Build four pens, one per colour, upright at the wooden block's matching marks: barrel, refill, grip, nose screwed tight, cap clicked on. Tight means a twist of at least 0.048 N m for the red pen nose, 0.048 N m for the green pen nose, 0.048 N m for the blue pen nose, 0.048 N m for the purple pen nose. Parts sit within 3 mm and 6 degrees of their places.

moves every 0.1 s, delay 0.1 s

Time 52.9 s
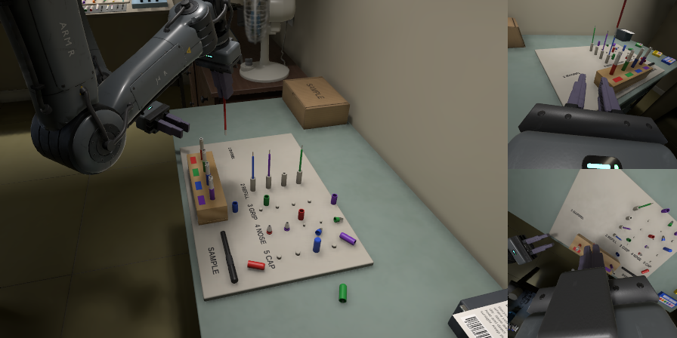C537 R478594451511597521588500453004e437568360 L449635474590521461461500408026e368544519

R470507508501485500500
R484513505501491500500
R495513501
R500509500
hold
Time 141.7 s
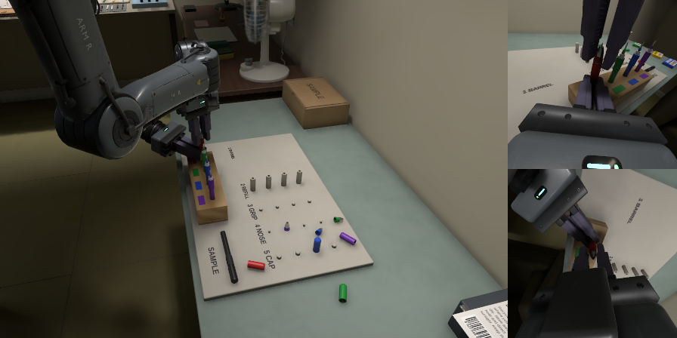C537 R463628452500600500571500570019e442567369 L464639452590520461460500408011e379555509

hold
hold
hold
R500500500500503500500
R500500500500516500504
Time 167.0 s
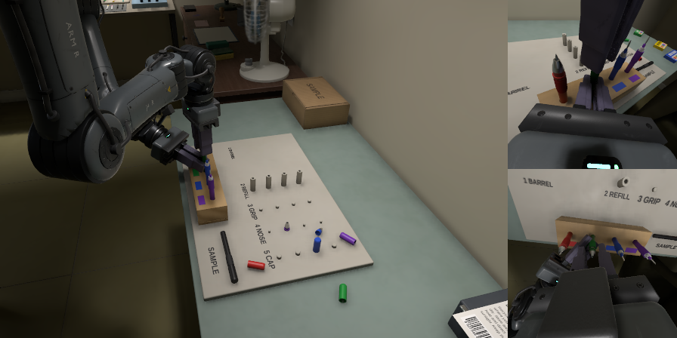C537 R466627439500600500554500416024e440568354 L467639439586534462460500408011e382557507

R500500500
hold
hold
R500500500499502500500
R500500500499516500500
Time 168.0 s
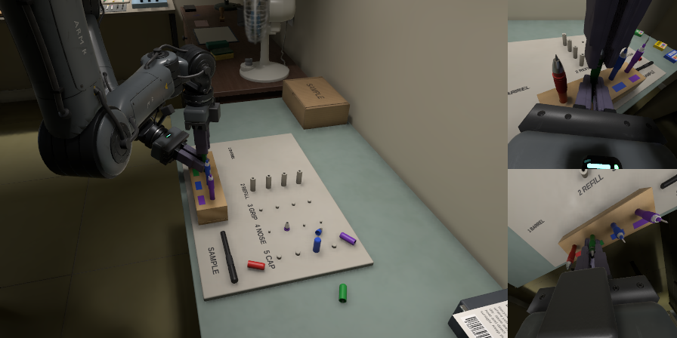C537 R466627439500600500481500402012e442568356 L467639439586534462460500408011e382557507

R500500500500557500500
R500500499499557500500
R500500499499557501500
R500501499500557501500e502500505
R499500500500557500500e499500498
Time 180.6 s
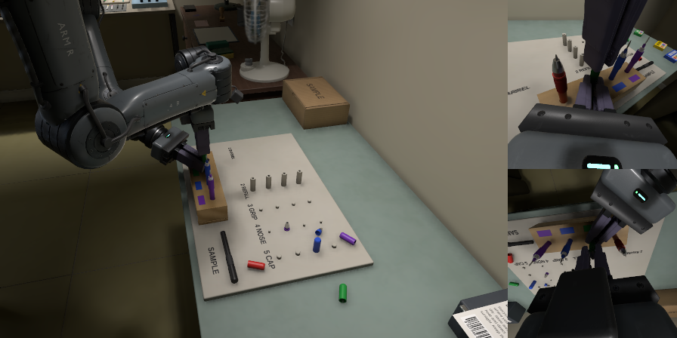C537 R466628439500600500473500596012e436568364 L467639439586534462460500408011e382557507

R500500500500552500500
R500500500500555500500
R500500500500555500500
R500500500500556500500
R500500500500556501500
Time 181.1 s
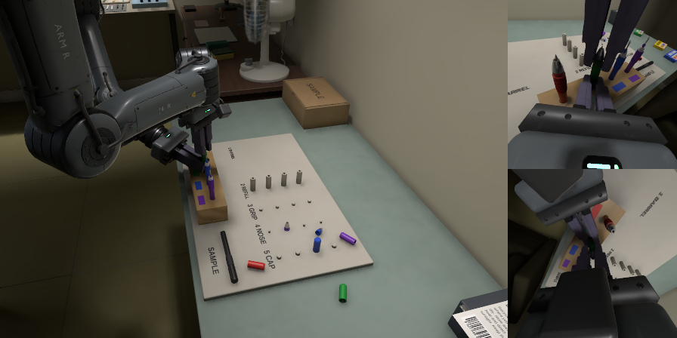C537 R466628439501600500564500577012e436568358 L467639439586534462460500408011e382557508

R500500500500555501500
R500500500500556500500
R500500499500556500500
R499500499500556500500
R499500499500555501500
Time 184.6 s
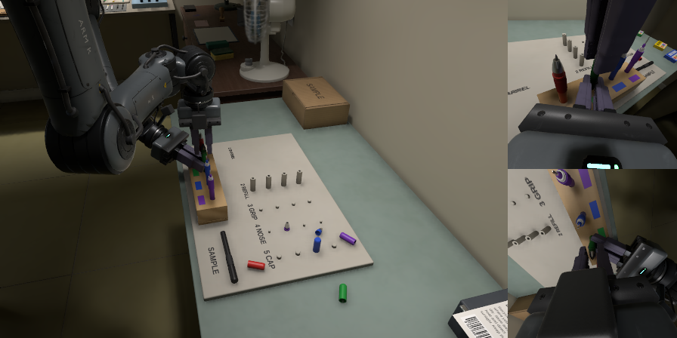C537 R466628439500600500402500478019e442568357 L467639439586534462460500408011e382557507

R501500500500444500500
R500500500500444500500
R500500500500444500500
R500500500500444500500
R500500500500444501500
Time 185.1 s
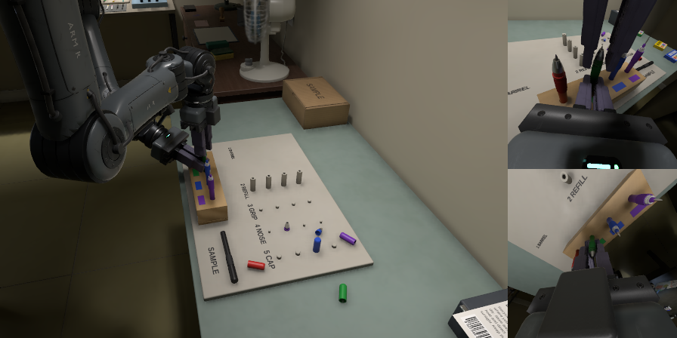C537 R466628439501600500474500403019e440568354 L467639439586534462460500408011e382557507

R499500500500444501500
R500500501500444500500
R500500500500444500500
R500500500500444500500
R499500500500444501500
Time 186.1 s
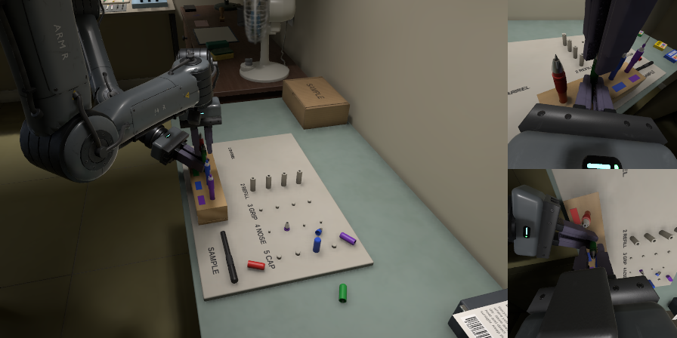C537 R466628439500600500594500533019e436568356 L467639439586534462460500408011e382557507

R500500500500443500500e501500515
R500499500500444500500
R500500500500444500500
R500500500500446500500e500499508
R500500500500453500500e499499503
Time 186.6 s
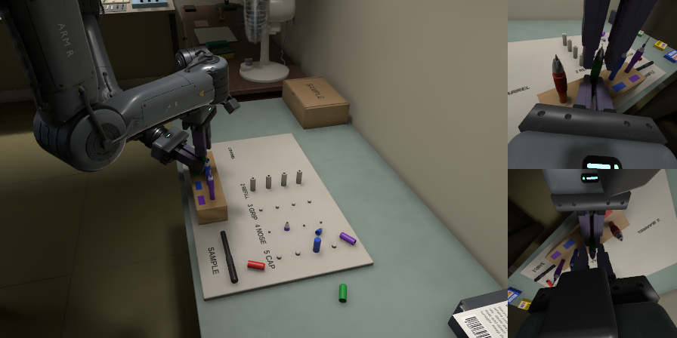C537 R466628439501600500514500599019e437568363 L467639439586534462460500408011e382557507

R499500499500462500488e498500501
R500500500500478500500
R500500500
hold
hold
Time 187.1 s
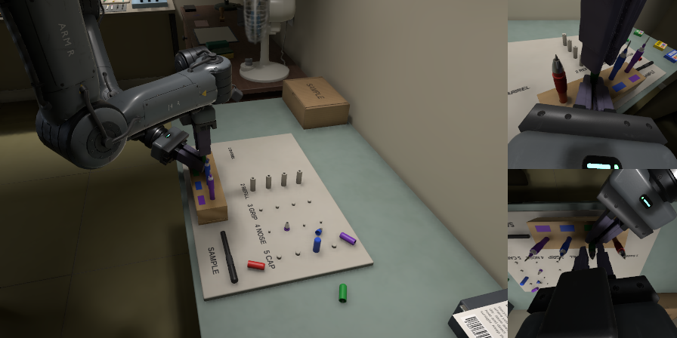C537 R466628439500600500458500591013e437568364 L467639439586534462460500408011e382557508

hold
R500500500500503500500
R500500500500516500504
R500500500500531500500
R500500500500543500500
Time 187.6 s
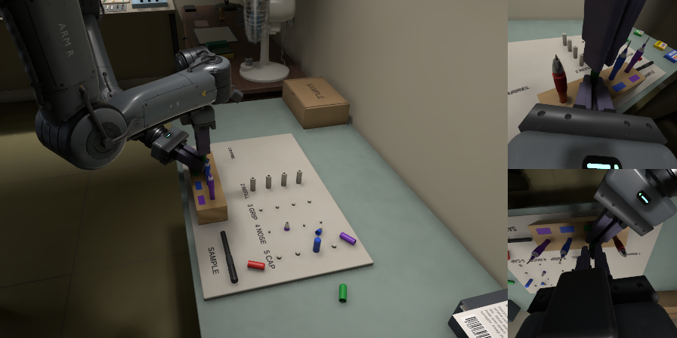C537 R466628439500600500469500595012e437568364 L467639439586534462460500408011e382557508

R500500500500552500500
R500500500500555501500
R500500500500556501500
R500500500500556500500
R500500500500555500500
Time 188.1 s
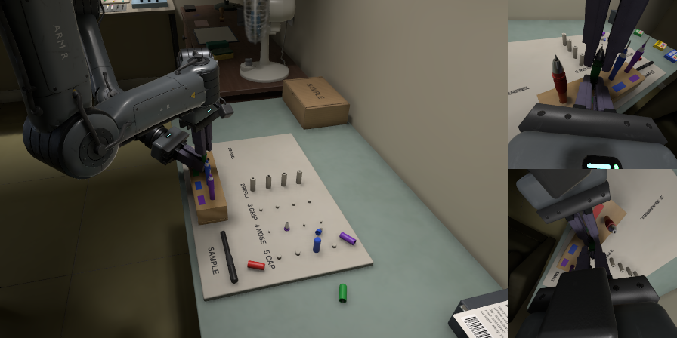C537 R466628439500600500561500579012e436568358 L467639439586534462460500408011e382557508

R500500500500555500500
R499500500500556500500
R499500500500556500500
R500500500500556501500
R500500500500555501500
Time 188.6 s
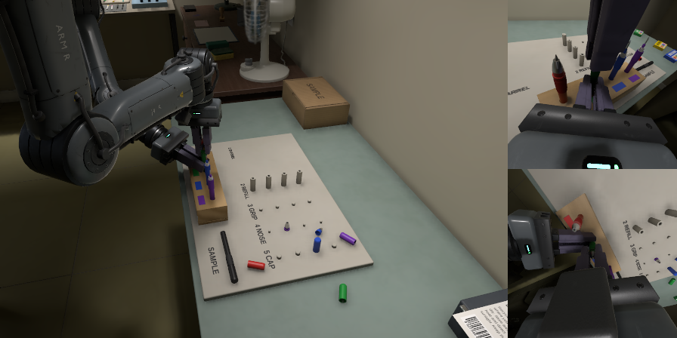C537 R466628439501600500599499484012e437568353 L467639439586534462460500408011e382557508

R499500500500555500500
R499500500500556500500
R499500500500556501500
R499500500500555501500
R499500500500556500500
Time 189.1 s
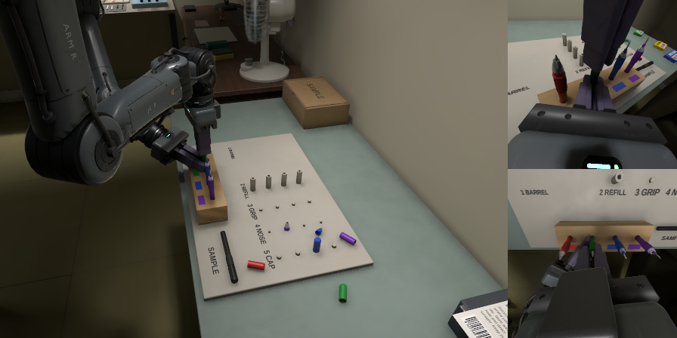C537 R466628439500600500533500406012e439568353 L467639439586534462460500408011e381557508

R499500500500556500500
R499500500500555501500
R499500500500556501500
R499500500500556500500
R499500500500556500500
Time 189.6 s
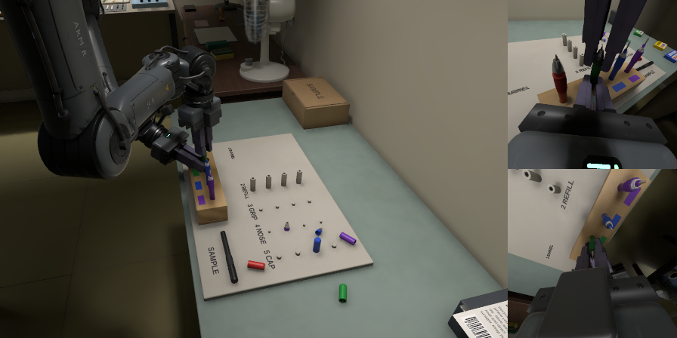C537 R466628439500600500432500426012e442568356 L467639439586534462460500408011e381557507

R500500500500556500500
R500500500500556500500
R500500500500554500500e503499508
R500500500500547500500
R500500500500538500500e501500502
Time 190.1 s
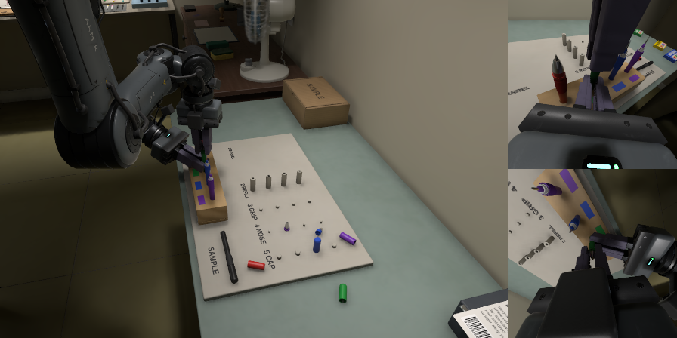C537 R466628439500600500403500523013e444568361 L467639439586534462460500409011e382557508

R500500501500522500500
hold
hold
R500500500500500500511 L500500500500500500514
hold
hold
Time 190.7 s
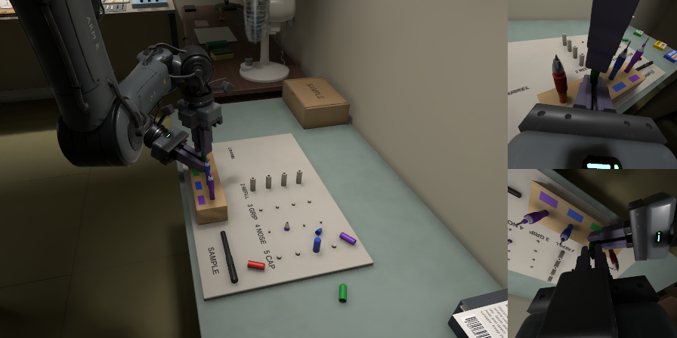C537 R466628439500600500417500556012e445568362 L467639439586534462460500409011e382557508

hold
hold
hold
hold
R500497500500496500500 L497498502
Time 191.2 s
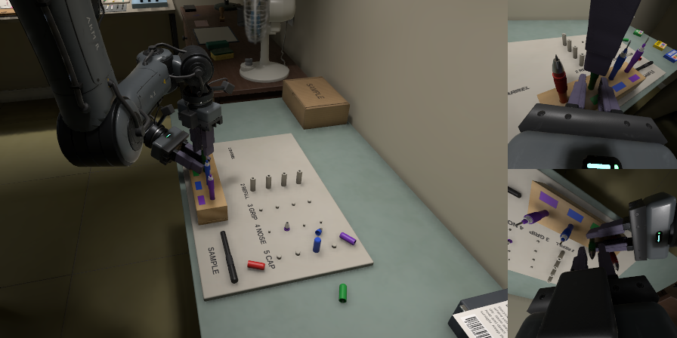C537 R466628439500600500417500556023e445568362 L467639439586534462460500408025e382557508

R500492500500490500500 L493496503
R501484500500479500500 L485492507
R503479498499467501500 L477488510
R512485493499457501500 L471485510
R522494486499452501500 L474486505
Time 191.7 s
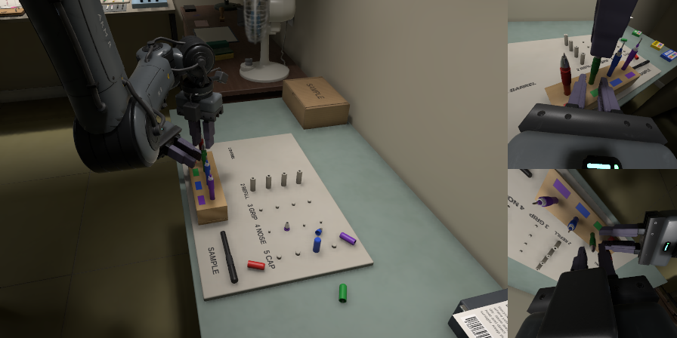C537 R467622438500600500404500527023e453567358 L460636442586534462460500408025e378553512

R530504480499452502500 L495498486
R538512476499454502505 L518511469
R543515473499456502500 L525514465
R543516473499458502500 L519512473e519517477
R542517474500459502500 L510508485e515511487
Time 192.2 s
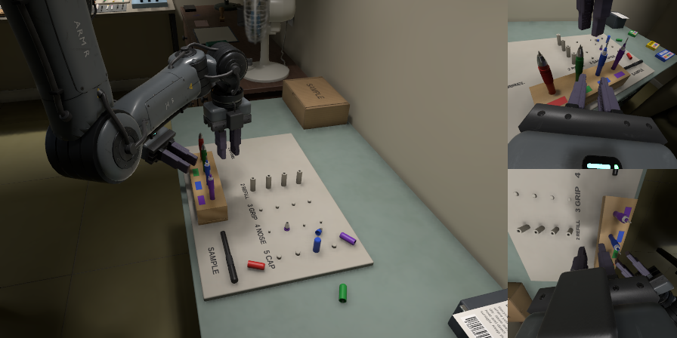C537 R485624427498600497418496442023e444568354 L460636433586534462460500408025e378556505

R544516474500460502500 L505503493e507505494
R545515473499461503500
R545514473500460503500
R545513474501459503500
R543514473500459503500 L500500500500499500500
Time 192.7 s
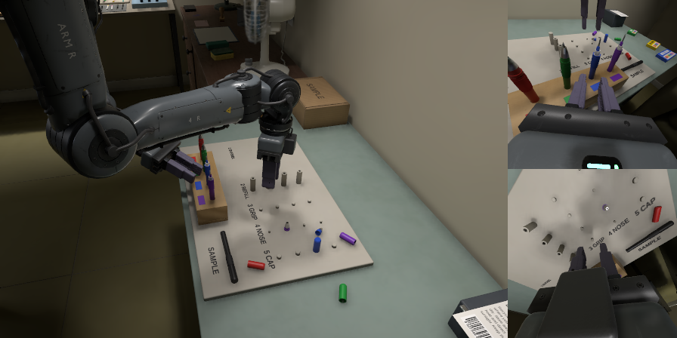C537 R510633413496600494483493402028e443568360 L463638428586534462460500408025e382559502

R542514474500457503500
R539514476501456504500 L500500500500500500500
R533516481501455505500 L500500500
R525518486501457505500
R514518491501468503500
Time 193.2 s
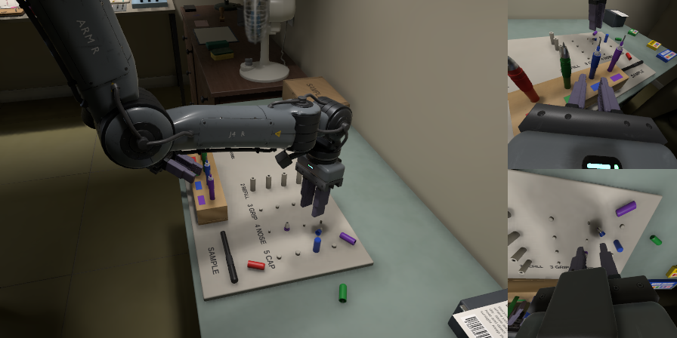C537 R532642400494599490562496421028e457566363 L463638428586534463460500408025e382559502

R505516495501480502500
R501511499501490501500
R501505501
R500502500
hold
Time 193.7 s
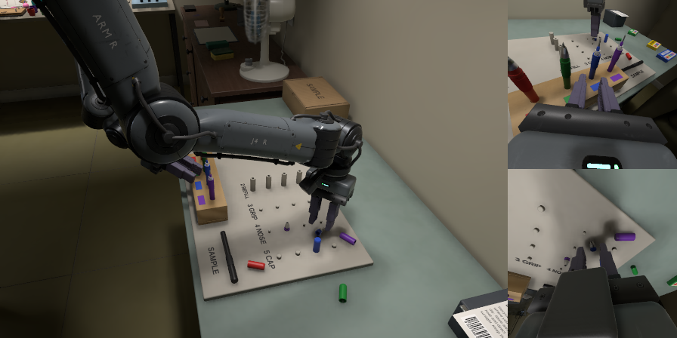C537 R536649397493599490585500448028e465564363 L463638428586534463460500408025e382559502

hold
hold
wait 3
R500502500
R500505500
R500509500500501500500
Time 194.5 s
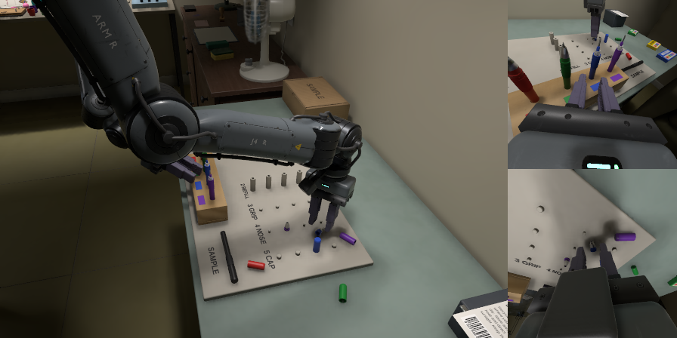C537 R535649397494599490585500447028e465564363 L463638428586534463460500408025e382559502

R500512500
R500509500500501500500
R500505500500500500479
R500503500500500500500
hold
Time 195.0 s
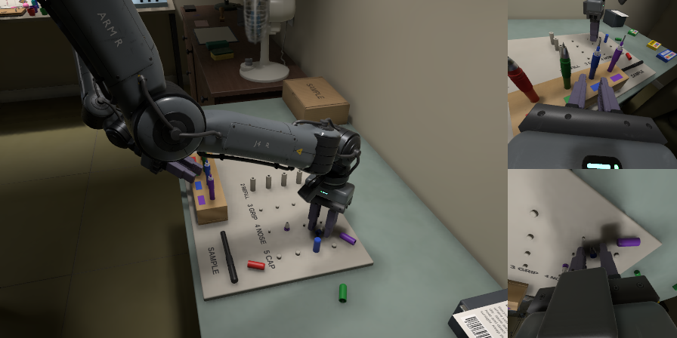C537 R536654397493599490584500446028e467564363 L463638428586534463460500408025e382559502

hold
hold
hold
R500499500
R500496500500500500504
R499491501501500499500
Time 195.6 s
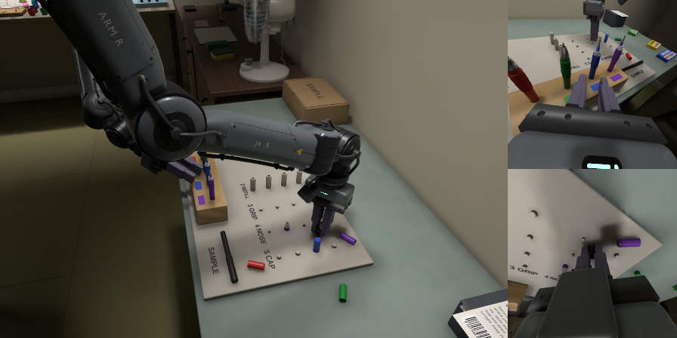C537 R536654397493599490584500446012e467564363 L463638428586534463460500408025e382559502

R495482504507500496500
R488475508513500493500
R475475513520499488500
R465477519526499484500e423506497
R458479520528500483500e420498501
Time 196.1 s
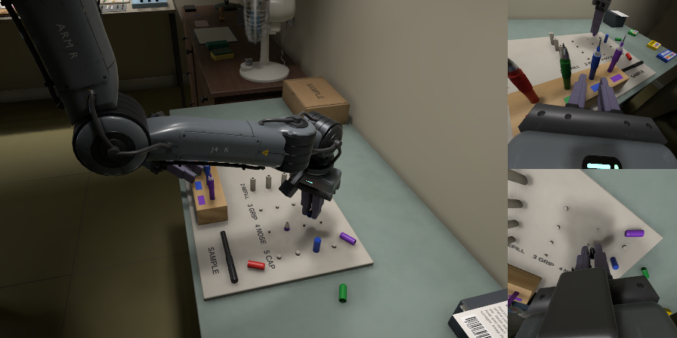C537 R528642402508599514585501447012e448568361 L464638428586534463460500408025e382559502

R456479520527500484500e424491505
R455479521526500484500
R455478522526499483500
R455476521527499483500
R454474520527500484500
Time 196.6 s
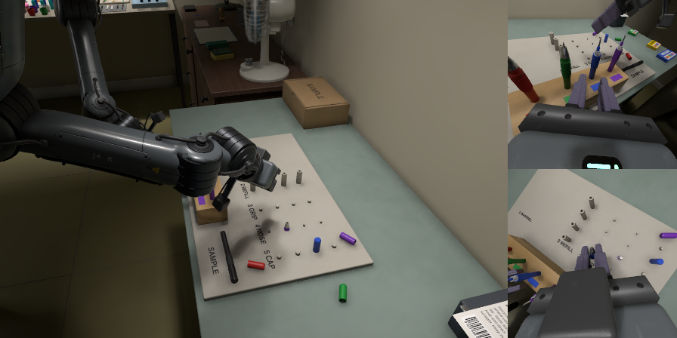C537 R503630413534573559586501449012e409562361 L463638428586534463460500408025e382559502

R454473520526500484500e461478501
R454472520526499483500e470481501
R456473518527500483500
R458476516528500483500
R466487513525500485500
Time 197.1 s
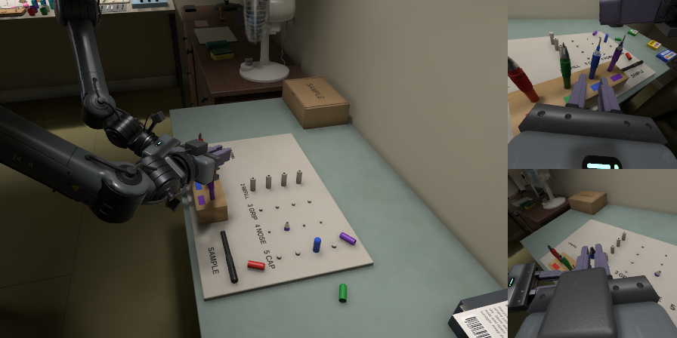C537 R479616423549523584586500449012e389551360 L463638428586534463460500408025e382559502

R478499508520500487500
R489508503512500492500
R497511500 L501500500
R499508500
R500504500
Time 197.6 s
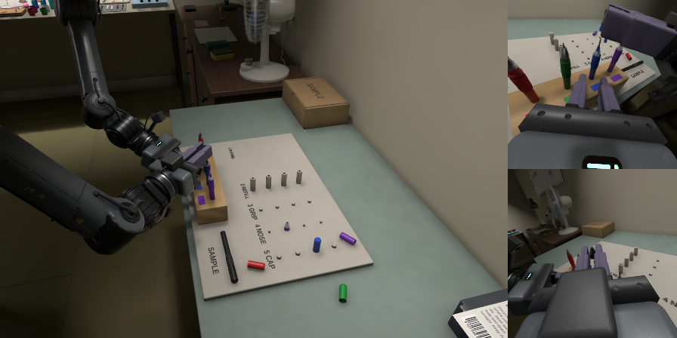C537 R470617426551494586586500449012e397556354 L463638428586534463460500408025e382559502

R500502500
hold
hold
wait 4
R500503501
R500507501
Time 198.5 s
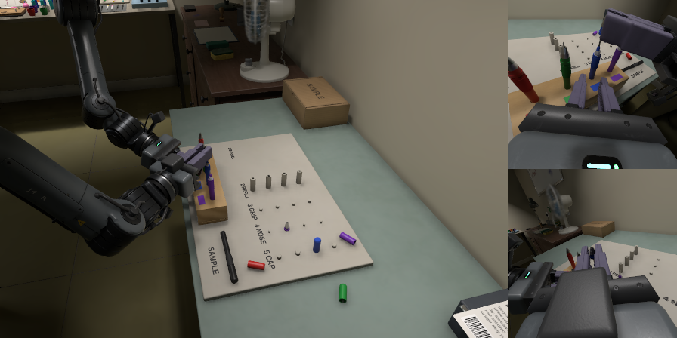C537 R470618426551495586586500449012e398557354 L463638428586534463460500408025e382559502

R500510501
R500511500
R500509500
R500506500
R500505500
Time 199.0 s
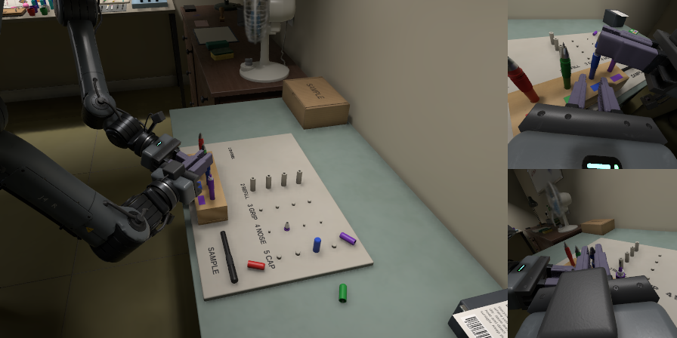C537 R470623426551494586586500449012e402559353 L463638428586534463460500408025e382559502

R500504500
R500503500
R500503500
hold
R500502500
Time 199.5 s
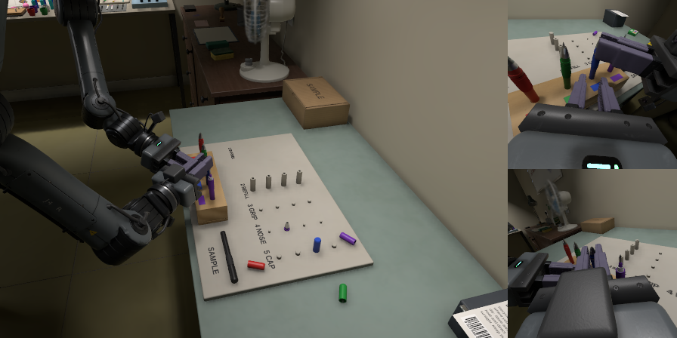C537 R470625426551494586586500449012e404560353 L463638428586534463460500408025e382559502

hold
hold
hold
R500500500500500500500
hold
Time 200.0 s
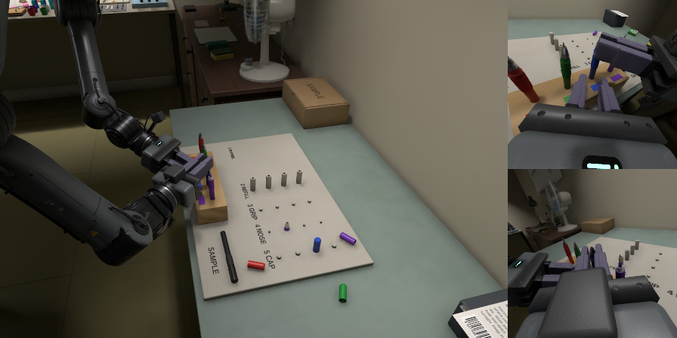C537 R470625426551494586586500449012e405560353 L463638428586534463460500408025e382559502

hold
hold
R500500500500500500512
hold
hold
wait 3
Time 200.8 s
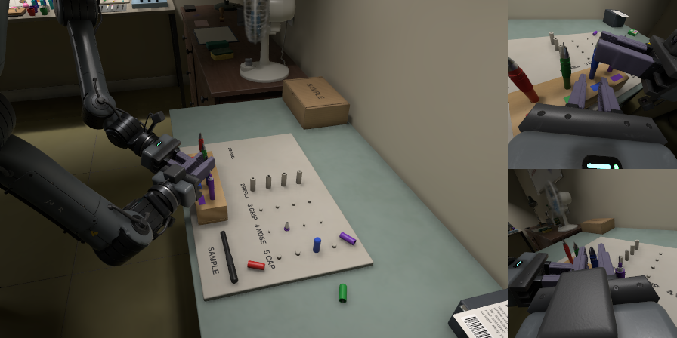C537 R470625426551494586586500449024e405560353 L463638428586534463460500408025e382559502

hold
R498499498 L501500499
R496497496499500501500 L504500499
R496496496491500507500e469485511 L507501497
R498497497482500515500e451472523 L510502496
R498499499474501522500e448464524 L510502496e510504498
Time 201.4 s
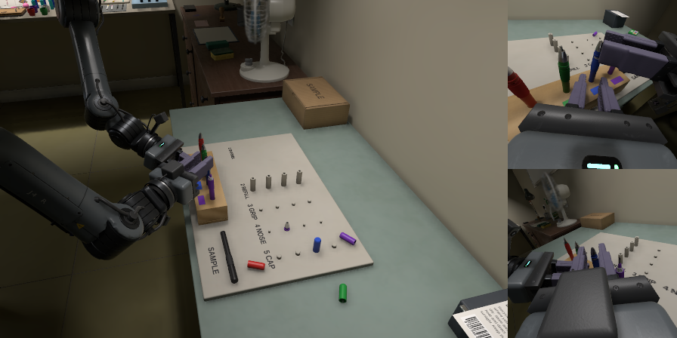C537 R469623425550506586586501450024e398557355 L466639427586534463460500408025e383560501

R502500501469502525500e456465511 L510501496
R505498503468503525500e471474499 L509500497
R505496503469504524500e486486496 L506500498
R503495502470504522500e497497501 L503500499
R500495502477503517500e505505499
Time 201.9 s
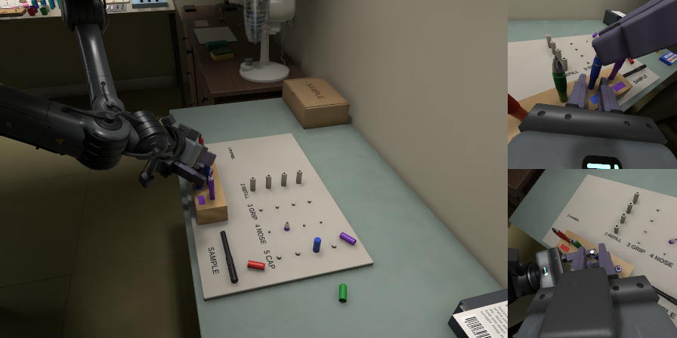C537 R470622426536571561581508442024e379542359 L470639426586534463460500408025e387561500

R499497501490501509500e512511483
R499500499497500502500e516513468
Re519512464
Re522511465
Re524511466
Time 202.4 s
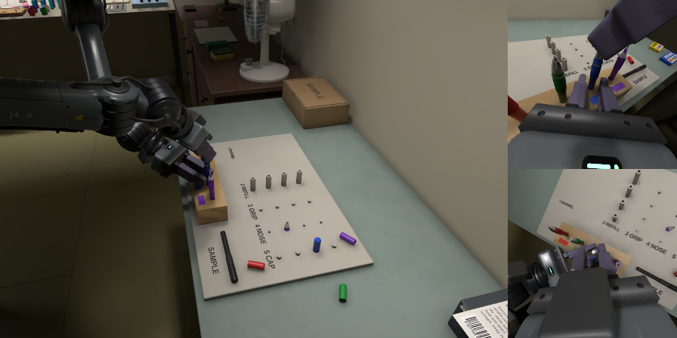C537 R470621426529583548579508439024e386547348 L470639425586534463460500408025e387561500

Re526510468
R501500500e528508470
Re530507472
Re531507474
Re531506476
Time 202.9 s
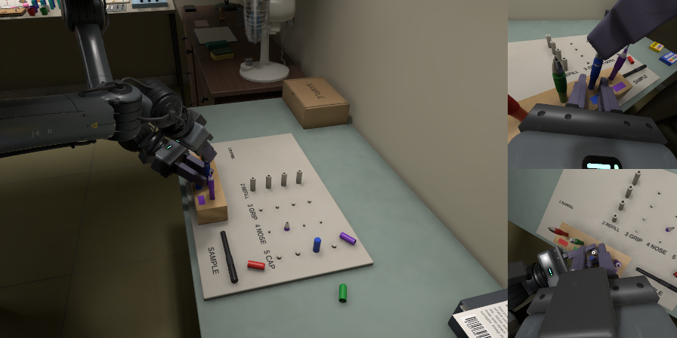C537 R470621426529583548579508439024e401552331 L470639426586534463460500408025e387561500

Re532504479
R501499501493501505500e527509496 L500500500500500500475
R501496500481503513500e534521520
R500493503474505519500e554528534
R498495502473505519500e564525538
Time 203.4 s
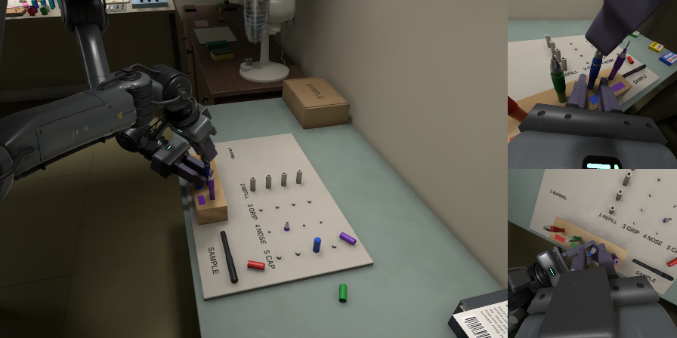C537 R470620426519593531576506435024e418558327 L470639425586534463460500408025e387561500

R498499498474504517500e554517539
R498502498483502511500
R499503500493501505500
R498502500
hold
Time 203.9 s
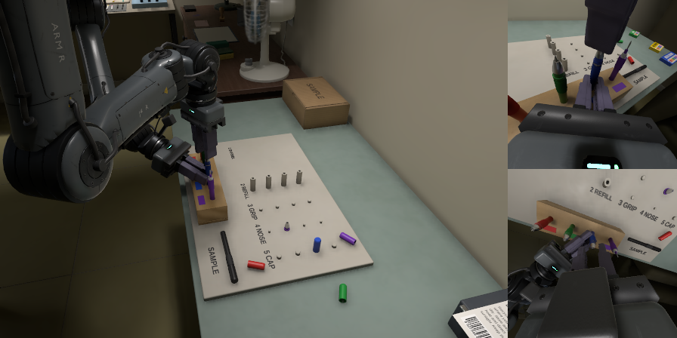C537 R470621425500600500571500430024e439566342 L470639426586534463460500408011e387561500

hold
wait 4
R500503500
R501507500
R501512500
R500515499
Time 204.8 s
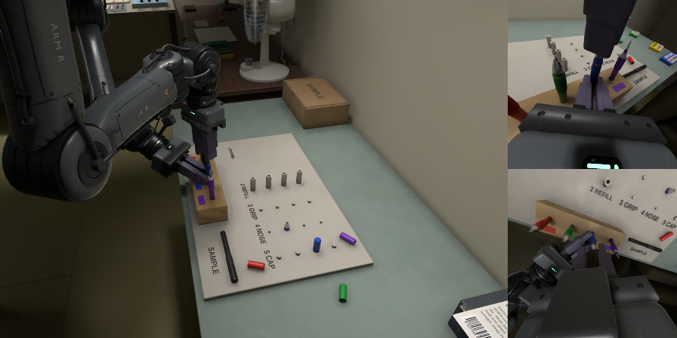C537 R470622425500600500571500430024e438566343 L470639426586534463460500408011e387561500

R500512499
R500507500500500500483
R500503500
hold
hold
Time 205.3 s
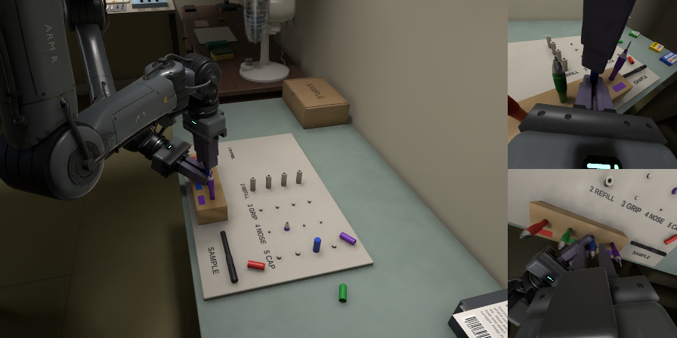C537 R470627425500600500571500430024e435566344 L470639426586534463460500408011e387561499

hold
R500500500
R500500500500502500500
R500500500500514500500
R500500500500529500504
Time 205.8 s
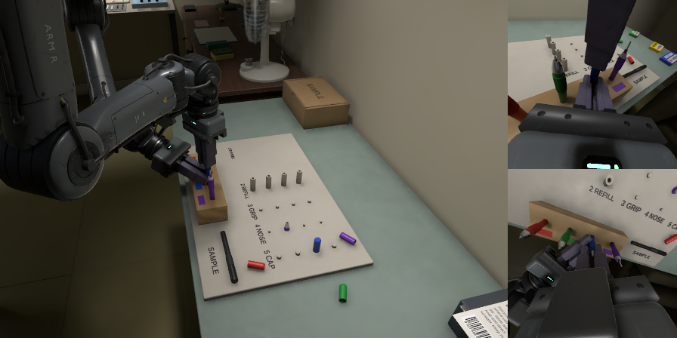C537 R470627425500600500571500429012e436566344 L470639426586534463460500408011e387561500

R500500500500542500500
R500500500500550500500
R500500500500552500500
R500500500500552500500
R500500500500553500500
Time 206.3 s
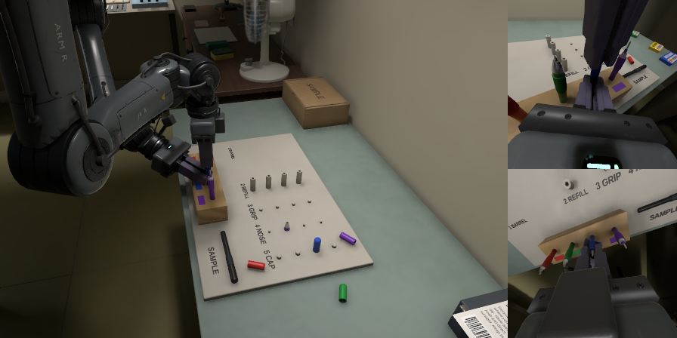C537 R470627425500600500498500400012e439567346 L470639425586534463460500408011e387561500

R500500500500553500500
R500500500500553500500
R500500500500553500500e508501505
R500500500500553500500e505501501
R500500500500553500500e501500499
